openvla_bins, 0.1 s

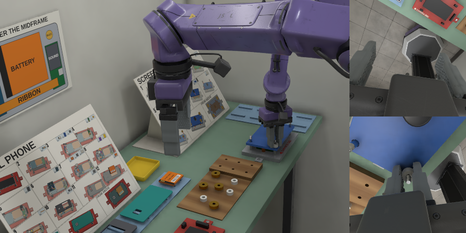R 325 83 1505, 7 90 43, 97 -16 19, 18. L 7 35 878, 7 90 43, 21 -43 88, 94. Base. Camera 803, -7 -90 -43

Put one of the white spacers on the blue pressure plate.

128 128 127 128 128 128 81 128 128 128 128 128 128 255 128 128 128
